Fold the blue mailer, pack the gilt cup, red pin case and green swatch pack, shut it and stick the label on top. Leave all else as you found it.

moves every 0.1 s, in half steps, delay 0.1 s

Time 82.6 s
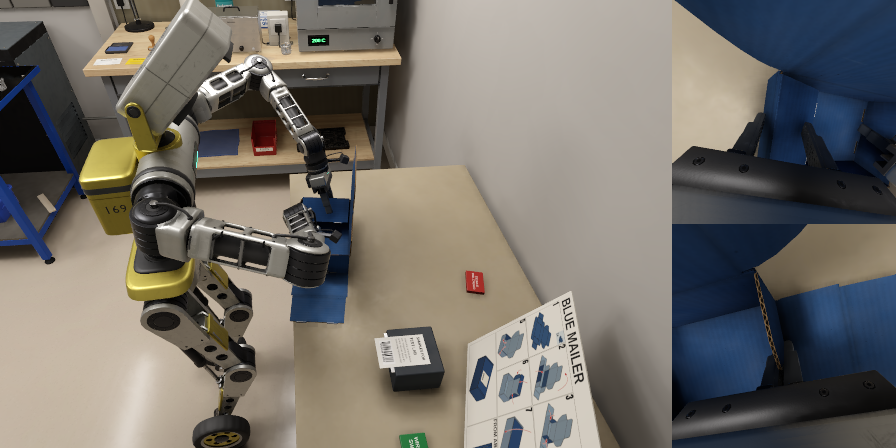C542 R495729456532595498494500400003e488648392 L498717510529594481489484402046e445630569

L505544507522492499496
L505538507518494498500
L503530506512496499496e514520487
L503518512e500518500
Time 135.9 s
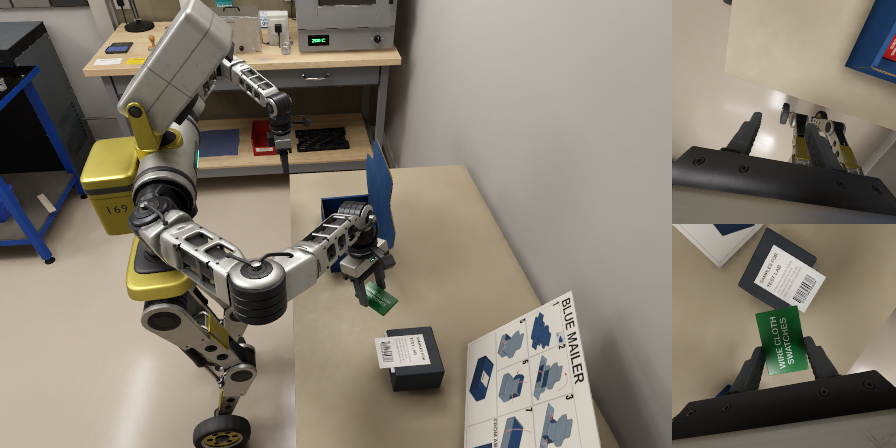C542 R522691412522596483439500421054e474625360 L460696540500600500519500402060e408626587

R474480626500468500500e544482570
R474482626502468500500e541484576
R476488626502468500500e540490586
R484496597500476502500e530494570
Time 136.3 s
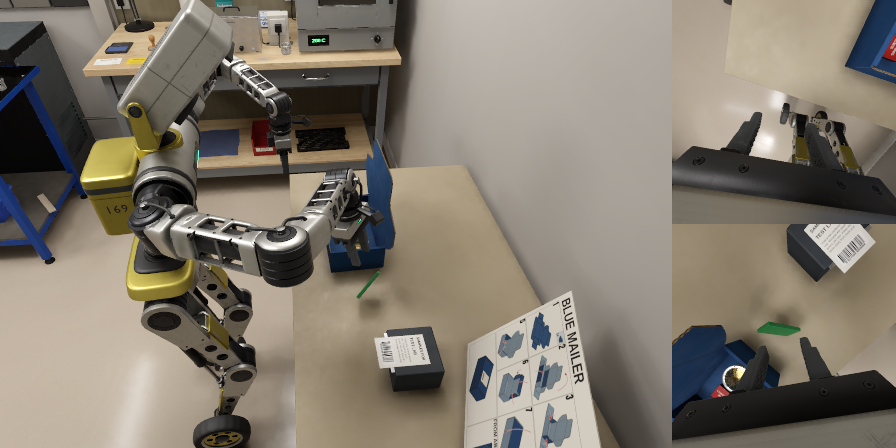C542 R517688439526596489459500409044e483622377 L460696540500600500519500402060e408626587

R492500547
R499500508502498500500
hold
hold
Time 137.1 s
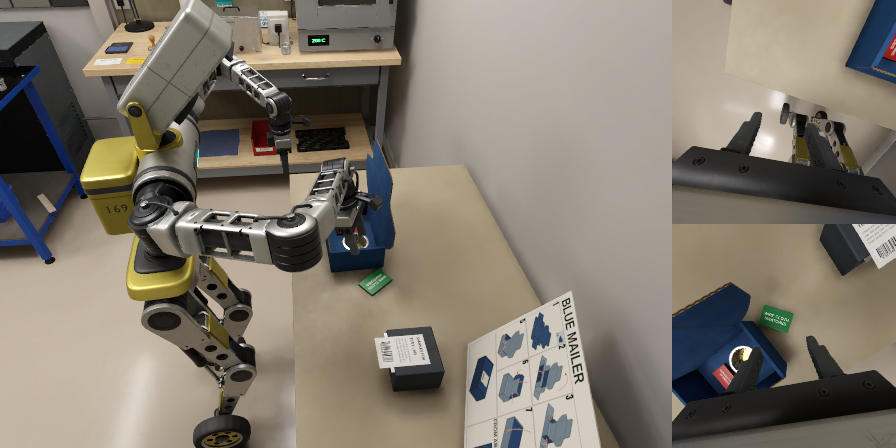C542 R519691443528596495481501402084e484624378 L460696540500600500519500402060e408626587

R535548496501438494500
R528548503503438494500e494522481
R523548507503438494500
R523548509501438494500
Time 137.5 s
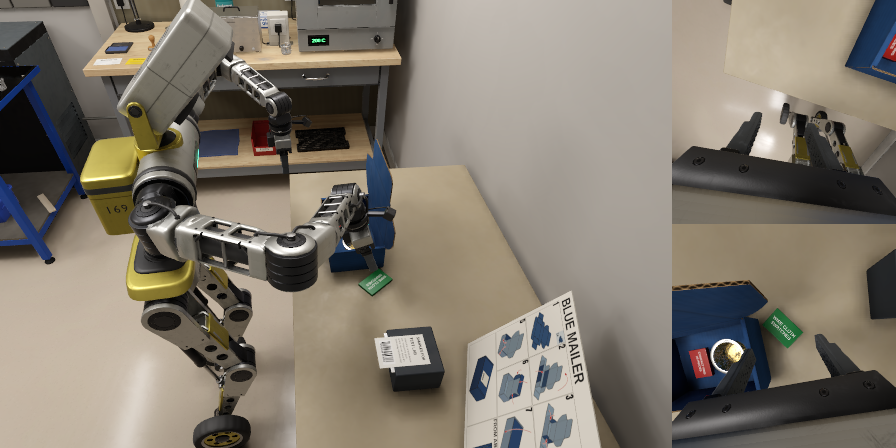C542 R526701443531595510526502403083e483629374 L460696540500600500519500402060e408626587

R523552509501438494500
R523554509501438494500
R519550506500442496500
R511530505500464496500
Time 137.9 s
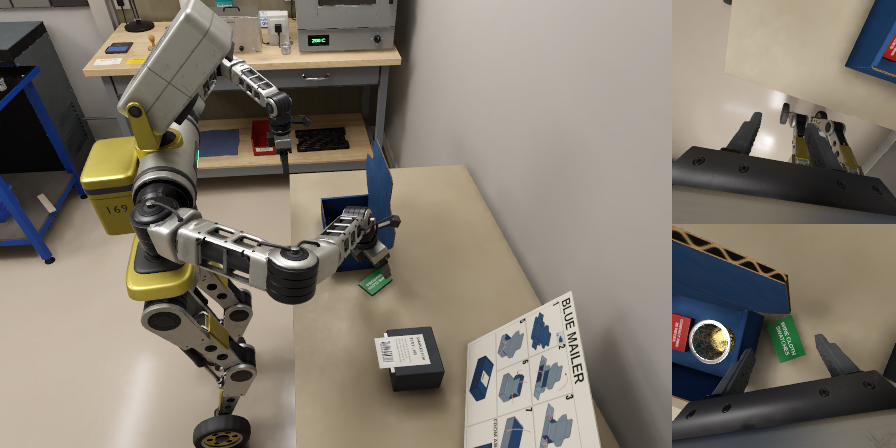C542 R531712445526594523565500424083e483637373 L460696540500600500519500402060e408626587

hold
R500500500500498500500
hold
R500500500500500500500
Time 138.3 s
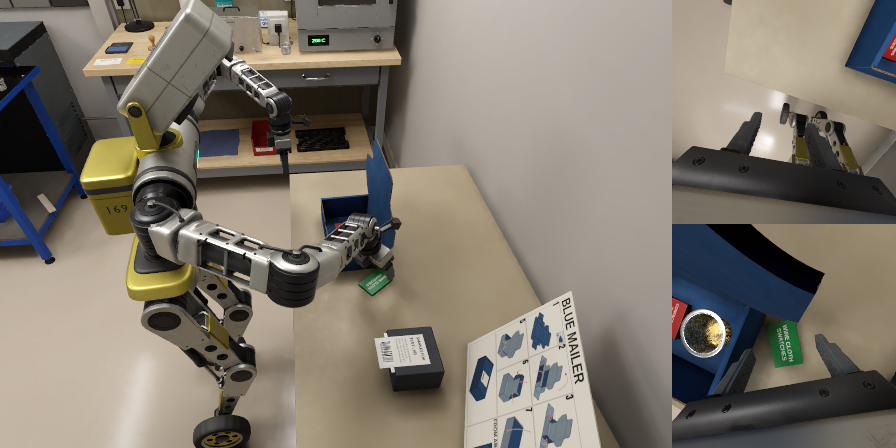C542 R531714445526593525570500428083e483638373 L460696540500600500519500402060e408626587

R500506502
R498532504500502500500
R495558505500504500500e508522519
R495562505
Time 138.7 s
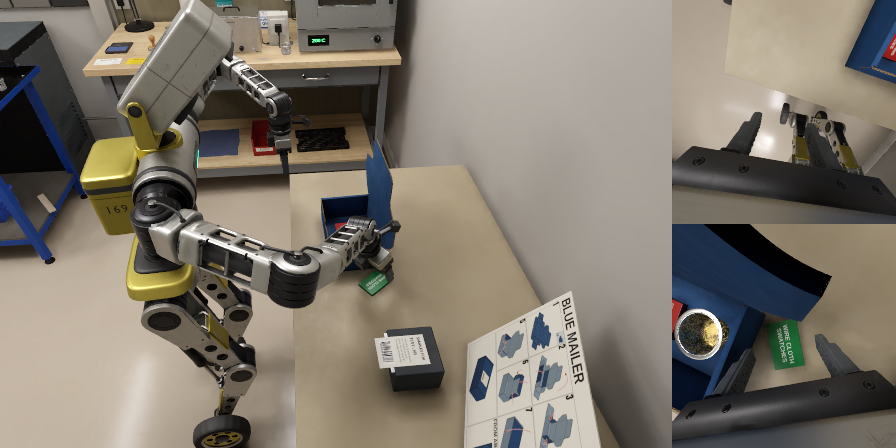C542 R531720446526593524569500427083e484640375 L460696540500600500519500402060e408626587

R498550504
R498538500
R500526500
hold
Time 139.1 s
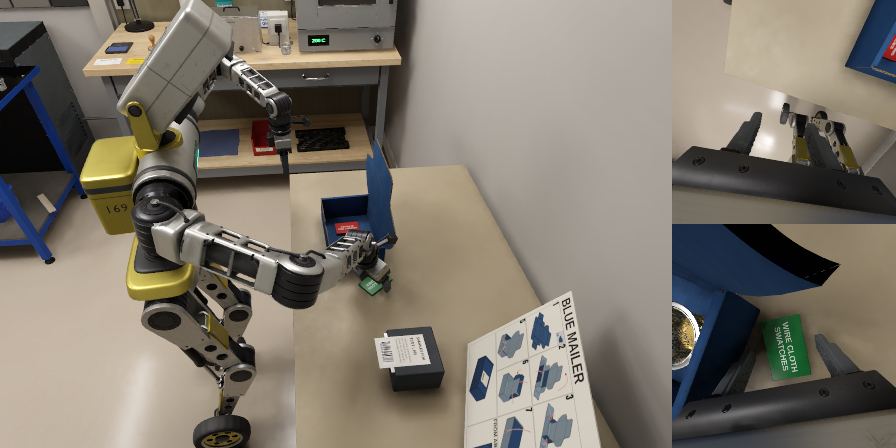C542 R530729446526593524568500427083e484645377 L460696540500600500519500402060e408626587

hold
R500500500
R500500500500500500461
hold
hold
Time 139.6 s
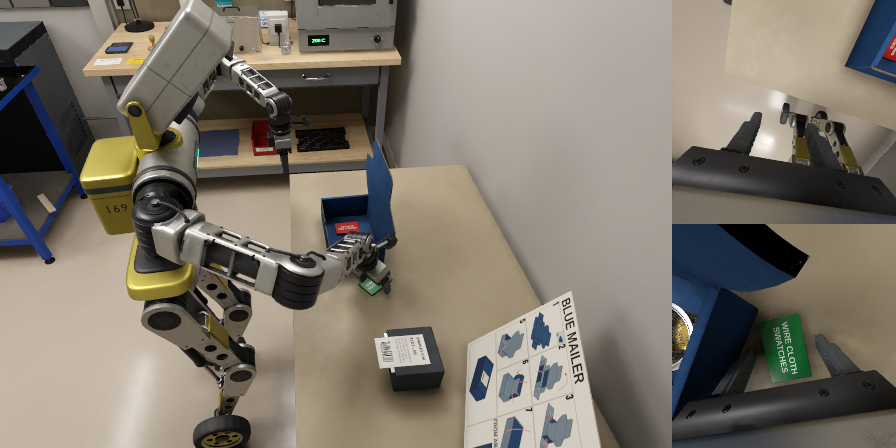C542 R530729446526593524568500427063e484645377 L460696540500600500519500402060e408626587

hold
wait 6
R500500498
hold
hold
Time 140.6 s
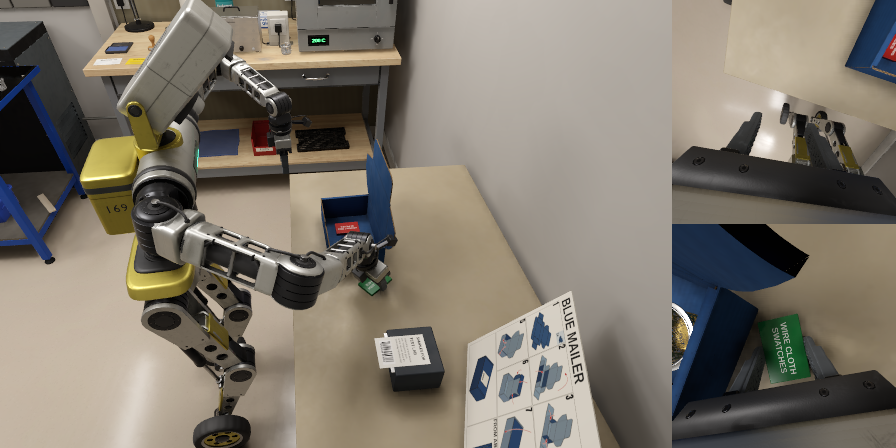C542 R530729446526593524569500427054e484645377 L460696540500600500519500402060e408626587

hold
R488448499500502500500
R476398495500506502500e490444467
R459382493500516502500e486434464 Le500502500
R444402495498522504500e485442472
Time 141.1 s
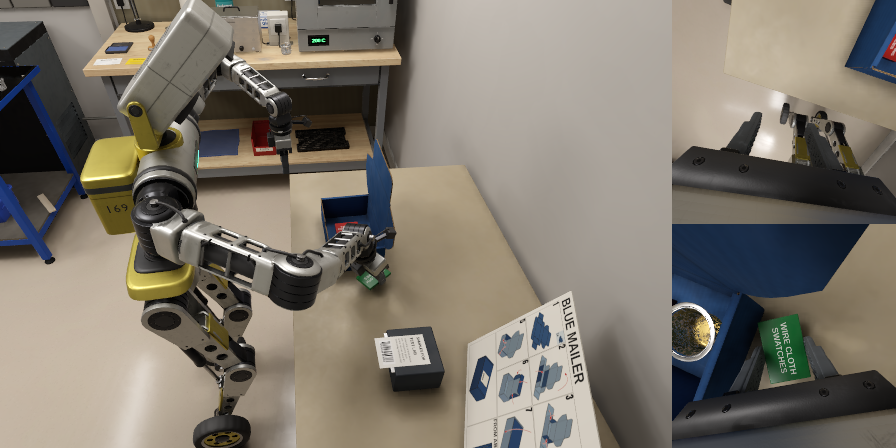C542 R527716446527593524566500425054e482636372 L460696540500600500519500402060e408626587

R446422513498526504500e497458496
R455442541498528504500e512468530
R470464579498528504500
R483486605497526506500
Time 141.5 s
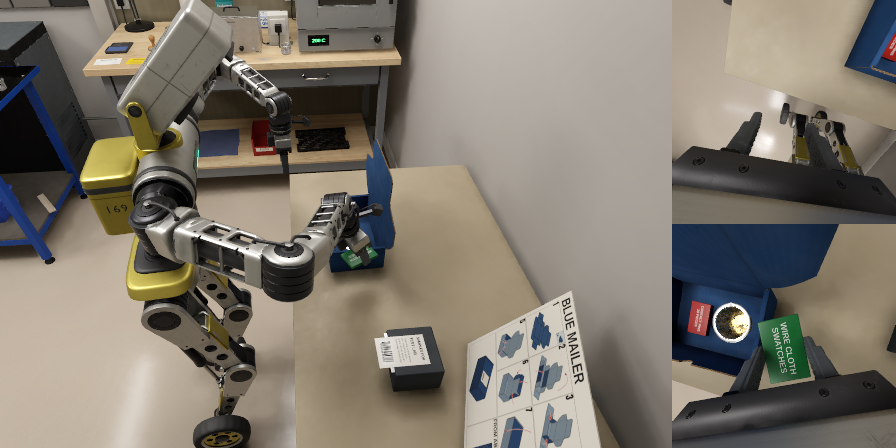C542 R516700451529594517550500413054e484629377 L460696540500600500519500402060e408627587

R491496620498526504500
R493500624500526502500e526506634
R493500624500526502500e512502632
R493500624500526504500
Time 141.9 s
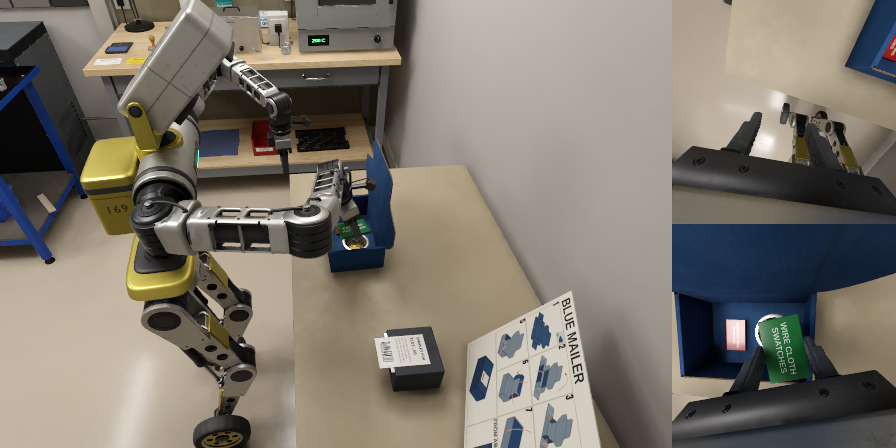C542 R515700476528595510532500405054e490630405 L460696540500600500519500402060e408626587

R493500624500526504500
R492500616500524502500
R495500572500514500500
R499500526
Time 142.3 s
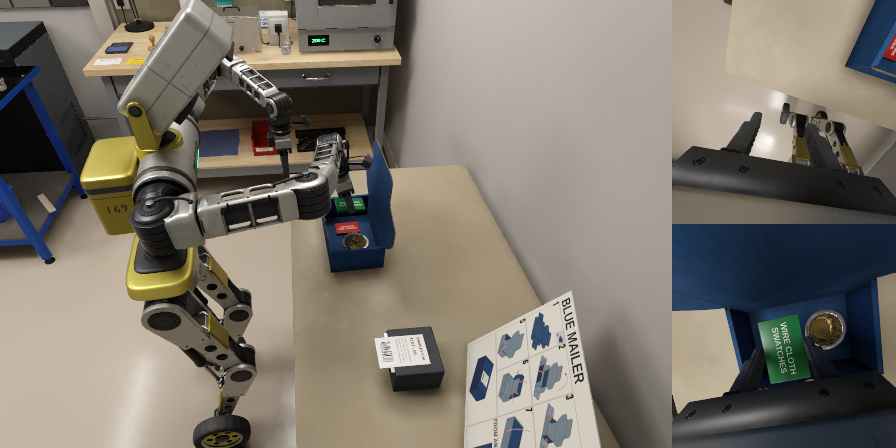C542 R513700501527596504514500401054e486633430 L460696540500600500519500402060e408626587

hold
hold
hold
hold
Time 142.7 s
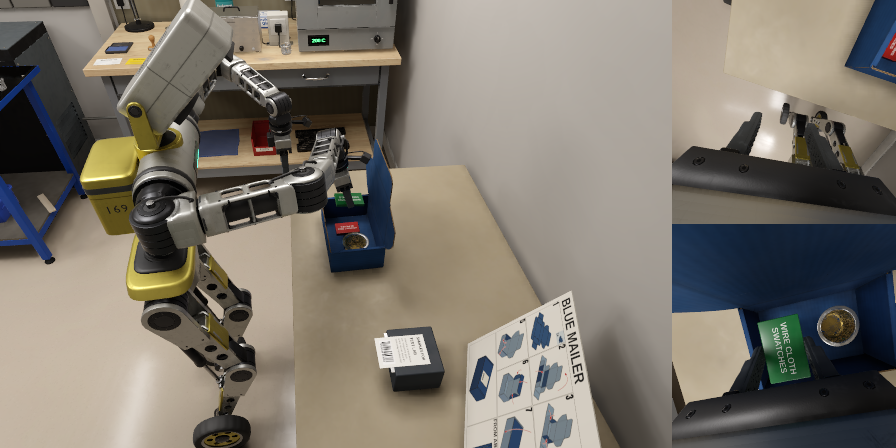C542 R513700502527596504514500401054e486634430 L460696540500600500519500402060e408626587

R500536496
R500572496e498532504
R500592496e495540507
R500584496
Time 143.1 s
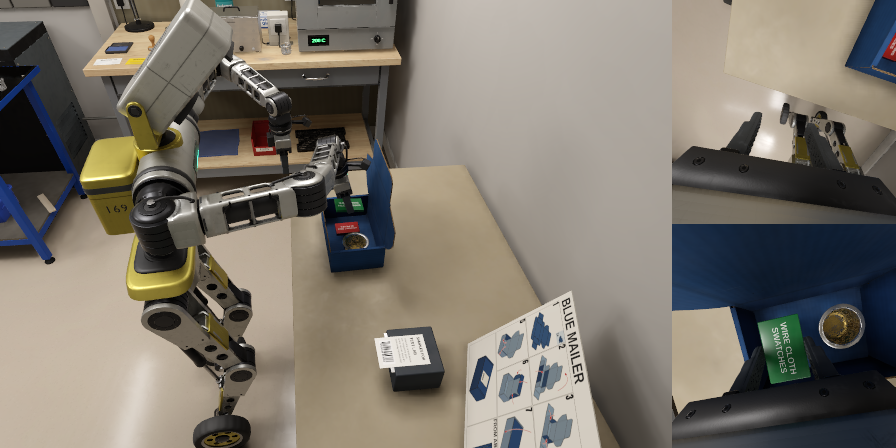C542 R513709502527596504514500401054e485639432 L460696540500600500519500402060e408626587

R500564496
R500536498
R500522500
R500518500
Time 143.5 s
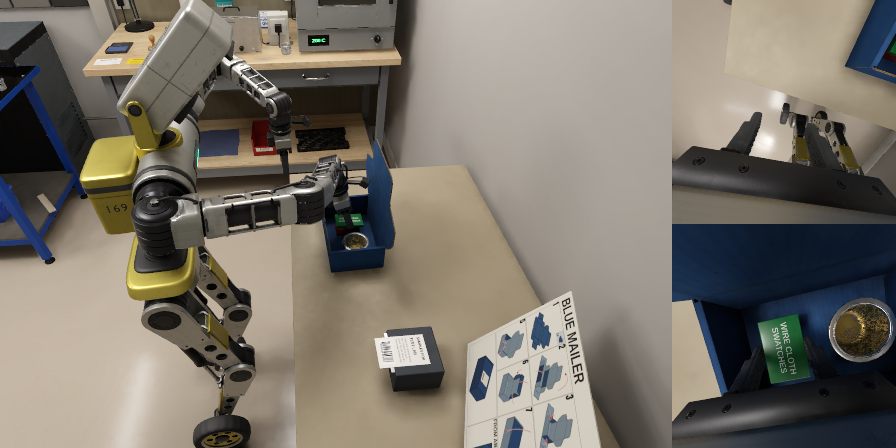C542 R513721501527596504514500401054e485645432 L460696540500600500519500402060e408626587

R500516500
R500512500
R500510500
R500506500
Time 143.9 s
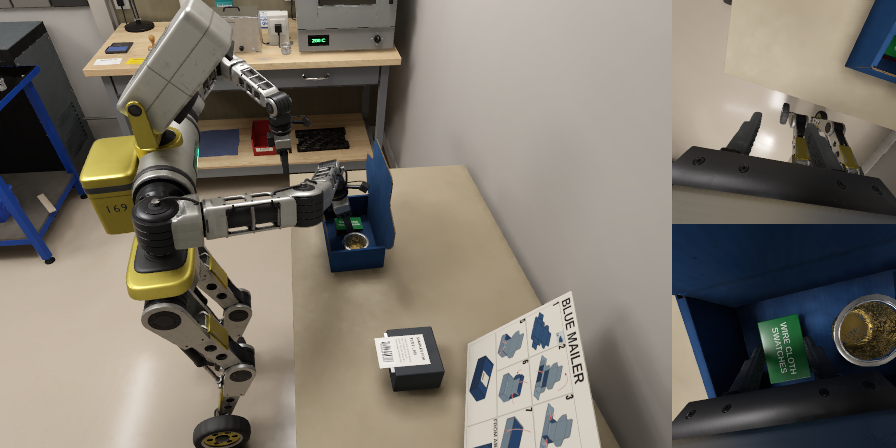C542 R513725501527596504514500401054e484647433 L460696540500600500519500402060e408626587

R500504500
hold
hold
R500502500500502502510 L527490491498516498470
R500500500500502502509 L553480482496532498500
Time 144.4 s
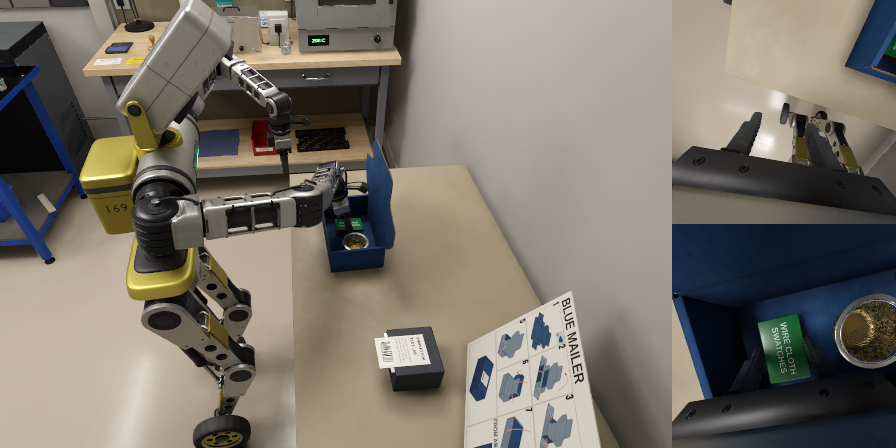C542 R513725501528596504514500401054e484647433 L461696540500600500518500402060e410625587

R500486500 L565476478496538498500
R500468500 L565476478494538497500
R500446500 L563476478495536495500
R500432500 L563476480495536495500
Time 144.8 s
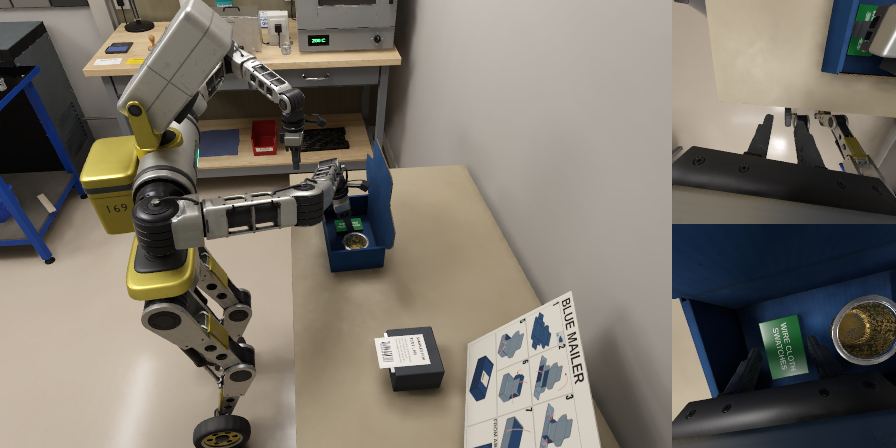C542 R513721501527596503513500401063e485644432 L474691535501600496490496401030e421622583

R500420500e508448487 L563476480495538495500
R501418494500496500467 L563476480497538496500e546486473
R503428456500478504500 L563476478497538496500e548484470
R504440416499458510500 L565476478495538495500
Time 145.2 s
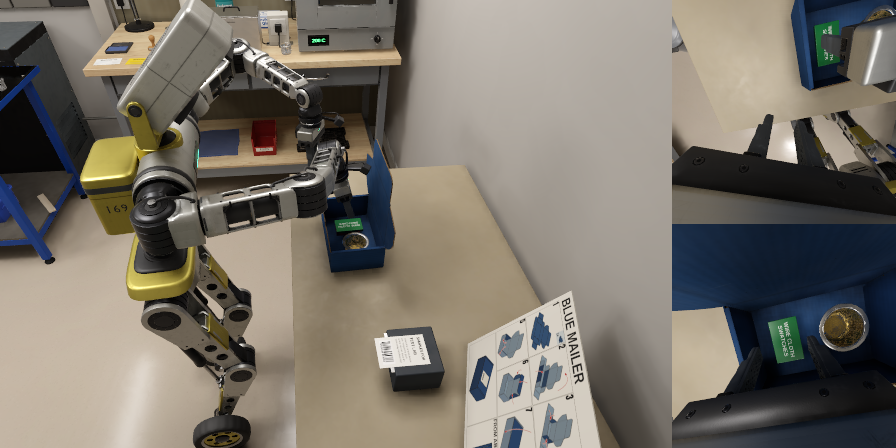C542 R513704500527596504516500401046e488634425 L488686531503600492463494407030e431619577

R505448394498448514500 L563476480494538497500
R505450392498446514500 L563476484497536496504
R505450392499446512500 L560478489497538496500
R505450392499446512500e487478392 L557480493499540496500
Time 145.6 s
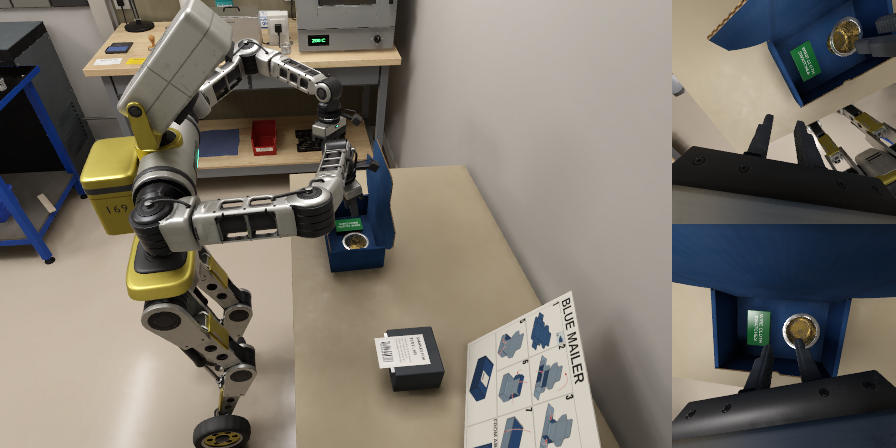C542 R514692478516598512551502414030e490629399 L502680527502599488439492421034e440619571

R505450394498446514500 L554482501500540496500
R511450399496444514504 L552480504500542496500
R526454419497440510500 L549482508502542496500
R546460441498436504500 L549482512503542494500e531496466
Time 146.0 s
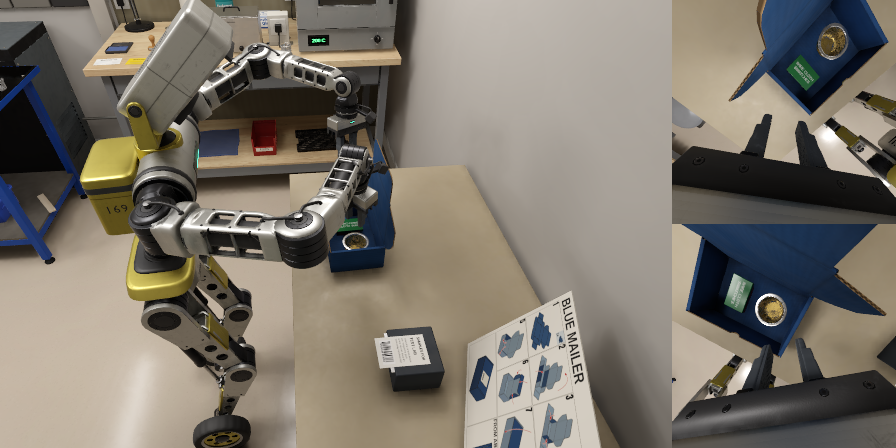C542 R516681457502599514580507441034e486626382 L513676527500599487418493444034e448620564

R563466467496432498500 L549484514503542494500e529496463
R576468485497430494500 L549484514503542494500e531500460
R583470496497428494500 L549484514503544494500e534504456
R581472498497430494500 L545484514502540496500
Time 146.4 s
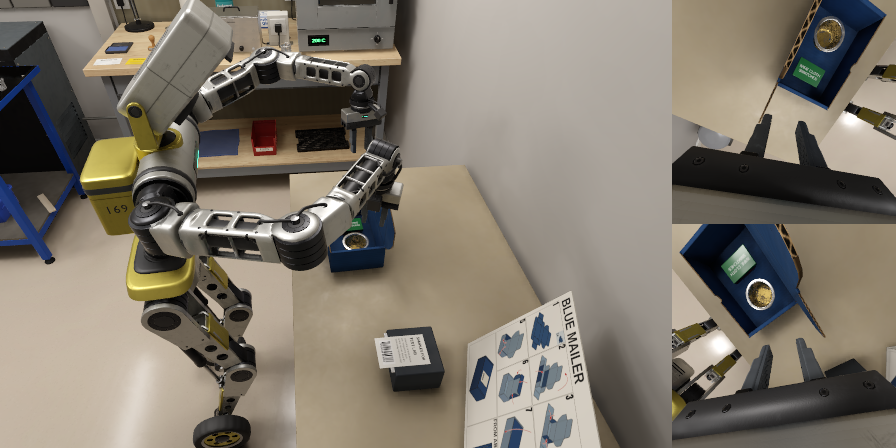C542 R530674450497599512599505487034e488625389 L523673530500599488404497472034e455620555

R550484500499456494500 L527490507502526498500
R518496500499484496500 L510496503
hold
hold
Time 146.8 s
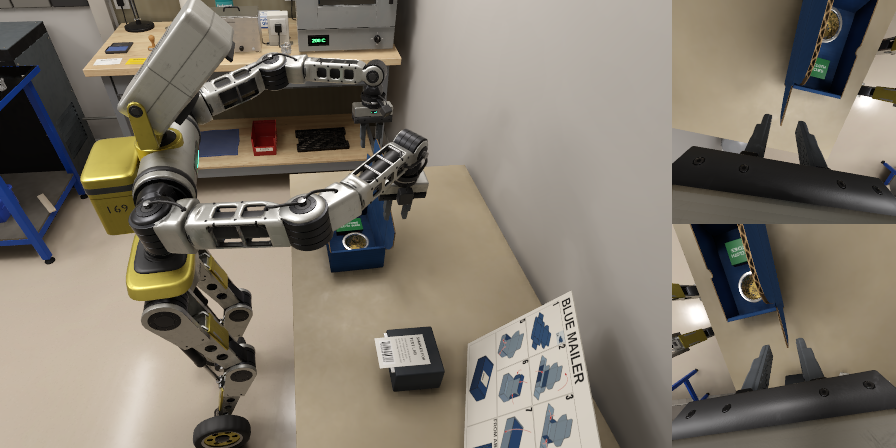C542 R539671450497599510599502514034e489624395 L528671531499599490401498487034e458620550

hold
R502500500500500500500
R500520502500500500496 L500520498500500498496
R497554508 L500554496
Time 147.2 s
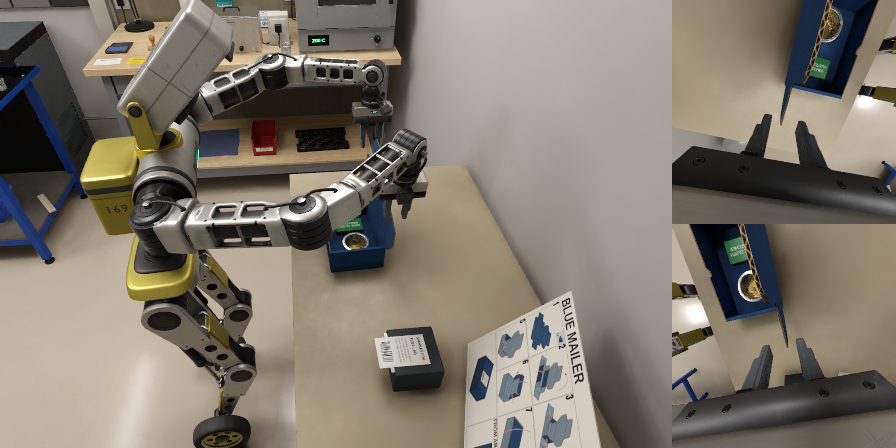C542 R539671450497599510599502513031e489625395 L528671531500599490401498487034e458621551

R497578510 L499576494
R497576510e502532498 L499574494
R497552506e500520498 L499552496
R498522502e500508498 L500524498
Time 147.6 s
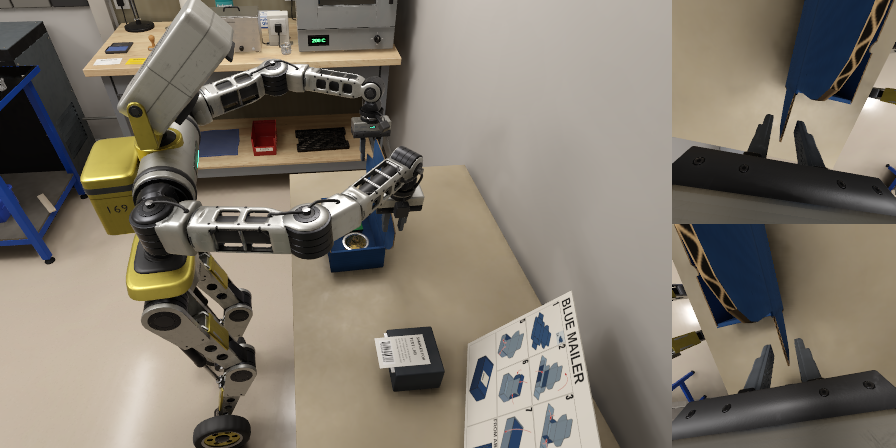C542 R538686452497599510599502513030e489631395 L528686530500599490401498487030e458628553

R500506500e498500498 L500506500
hold
R500500500500500500470 L500500500500500500470
hold
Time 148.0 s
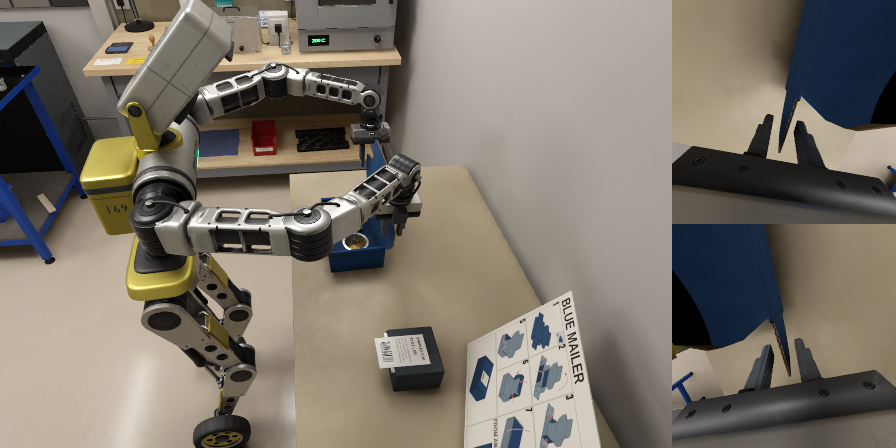C542 R538687452497599510599502513029e489632395 L528687530500599490401499487026e458628553

hold
hold
hold
hold
R492500501500520500500 L492500499500480500500
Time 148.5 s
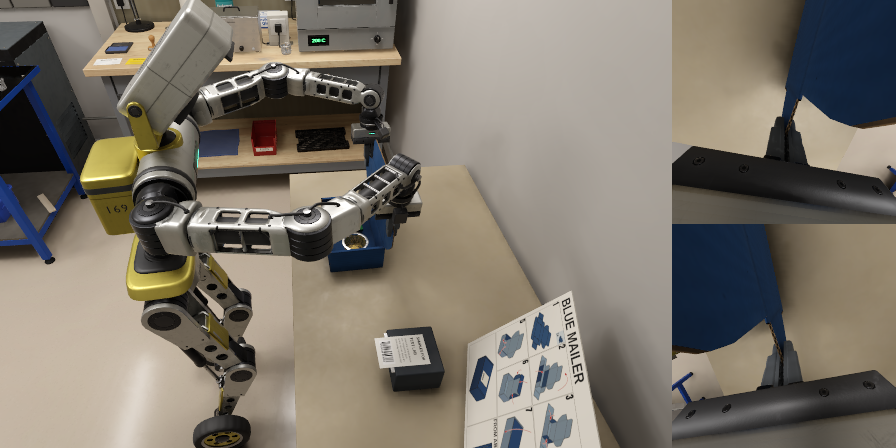C542 R538687452497599510599502513002e489632395 L528687530500599490401499487002e458628552

R484498500500540500500 L484500496500458500500e483484522
R477498503500558500500 L477500491500442500500
R473498507500570500500 L475500487500430500500
R470498510500578500500 L474500481500422500500
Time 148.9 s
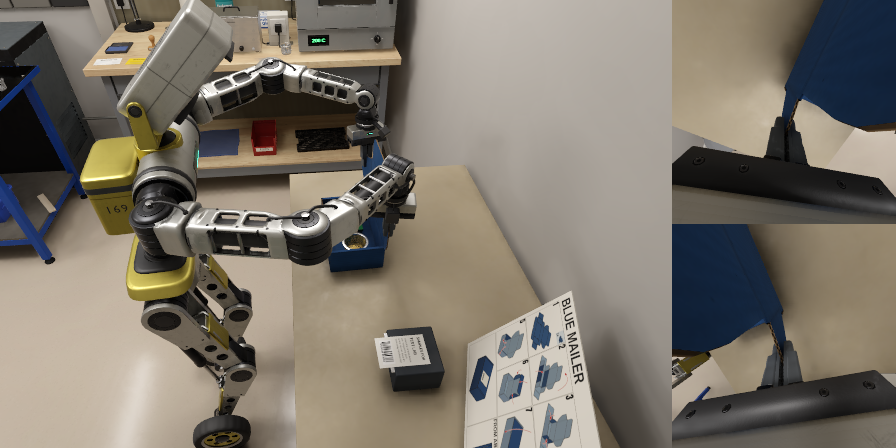C542 R535687452501599510598501481002e489631390 L524687529504600491410499456002e454625558

R470498516498584502500e497484496 L475500477500416500500e488480513
R471498521498586502500e499482506 L477500473500414502500e492474503
R473500525498586502500e502484516 L482498469500416502500
R478500530500584500500e503488523 L488500466502416502500
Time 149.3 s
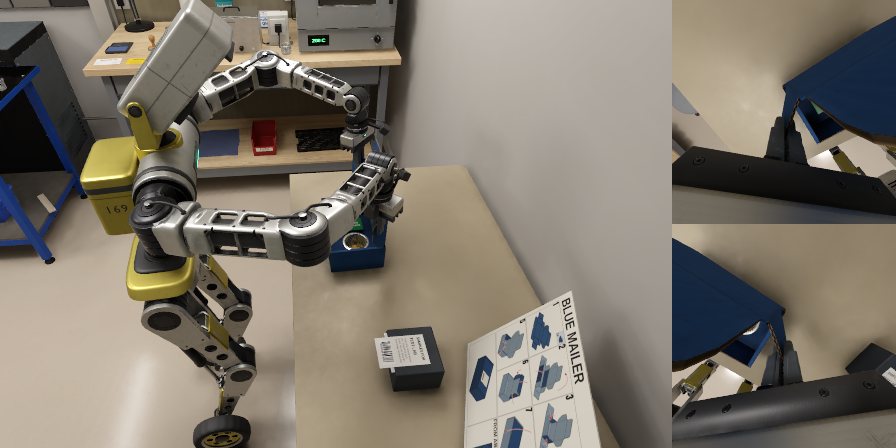C542 R528687456507600506563500423002e488628390 L519687523508600496459499409002e452620559

R484500530500582500500e504492529 L492500465502416500500
R488500531498574500500e504494533 L496500469500424500500
R491500527500562498500e504494531 L499500474500438498500
R484508514502538484500e498490500 L490508483502464484500
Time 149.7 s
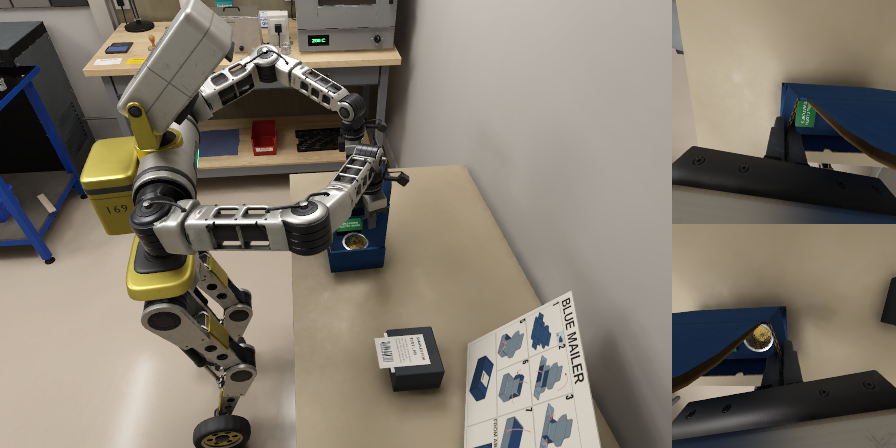C542 R525687462509600502519500402002e489626396 L518687517509600501508500400002e454617555

R475516503504514466500e494488471 L477516491504488466500
R466524496506500454500e493490463 L466526496506498454500
R464530496506500448500 L464532498506500448500e465496540
R467536494507500446500 L466536496509500447500
